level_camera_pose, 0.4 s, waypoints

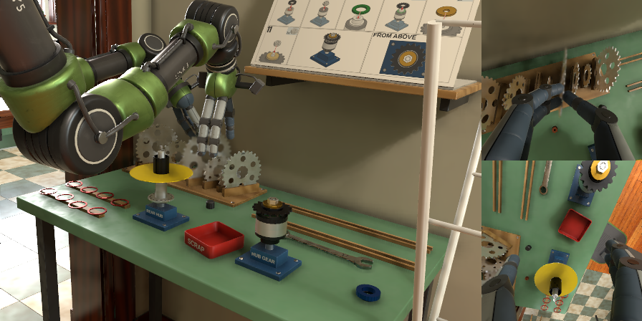R -30 235 936, 0 100 0, -27 0 -96, 126, tips 0 -75 146, 12 74 147, -12 74 147. L -99 292 1227, 40 89 24, 53 0 -85, 0, tips 0 9 145, 12 -6 146, -12 -6 146. Base. Camera 435, 1 28 96, 100 -5 0
R492559484500600500473500404126t500500500i500500500m500500500 L475573557540589524553500415000t500500500i500500500m500500500 B500500500

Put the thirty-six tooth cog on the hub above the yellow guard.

R492559484500600500475500403126 L468561552552582523556487418000t500480488i500516491m500514493
